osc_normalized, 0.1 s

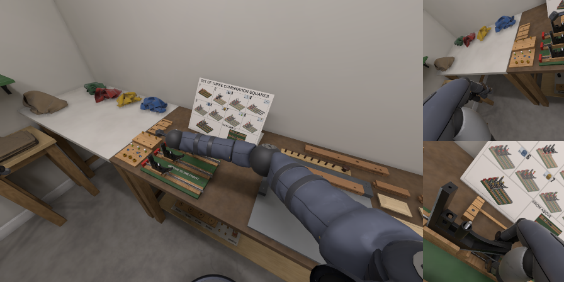R 660 -58 25, 8 -4 -100, 75 -65 9, 0, tips 14 40 124, 24 53 125, 7 53 125, -10 43 56, -22 42 51. L 371 370 309, 0 0 -100, -100 0 0, 96, tips 15 12 123, 21 -106 124, 4 -106 125, -13 -107 122, -28 -104 102. Base. Camera 130 -20 576, 72 -17 -68, -24 -97 0

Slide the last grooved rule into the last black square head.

[0.000, 0.000, 0.000, 0.000, 0.000, 0.000, 0.96, -0.002, -0.009, 0.000, 0.001, 0.009, 0.000, 0.001, 0.009, 0.001, 0.000, 0.000, 0.000, 0.000, 0.000, 0.000, 0.000, 0.000, 0.000, 0.000, 0.000, 0.000, -1.00, 0.000, 0.000, 0.000, 0.000, 0.000, 0.000, 0.000, 0.000, 0.000, 0.000, 0.000, 0.000, 0.000, 0.000, 0.000, 0.000, 0.000, 0.000]
